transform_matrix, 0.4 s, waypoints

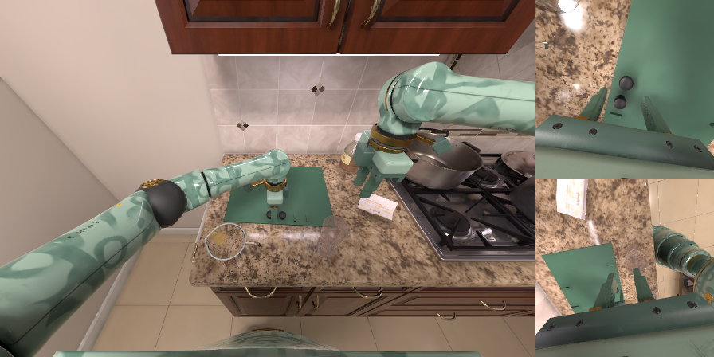R 396 -224 283, 0 0 -100, -100 0 0, 30. L 492 -22 66, 0 -1 -100, 100 -1 0, 60. Base. Head 0 45. Camera 112 0 596, 71 0 -71, 0 -100 0
right matrix: 0.002 -1.000 0.000 0.396 -1.000 -0.002 0.001 -0.224 -0.001 0.000 -1.000 0.283; gripper: 0.030
left matrix: 0.008 1.000 -0.004 0.492 1.000 -0.008 -0.005 -0.022 -0.005 -0.004 -1.000 0.066; gripper: 0.060
base: 0.000 0.000 0.000
head: 0.001 0.785

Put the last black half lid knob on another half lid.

left matrix: -0.001 1.000 0.005 0.493 1.000 0.001 -0.005 -0.016 -0.005 0.005 -1.000 0.059; gripper: 0.041
